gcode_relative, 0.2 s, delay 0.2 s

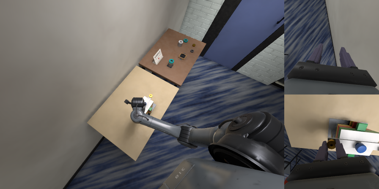R 396 -167 188, 0 1 -100, 54 -84 -1, 27. L 305 766 418, 3 65 -76, 100 -4 0, 54. Base. Head -41 65. Camera 206 -39 1019, 32 -27 -91, -65 -76 0

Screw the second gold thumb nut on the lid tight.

T1 G91 G1 X0.0 Y0.0 Z0.0 A0.0 B0.0 C-0.7 S39.9
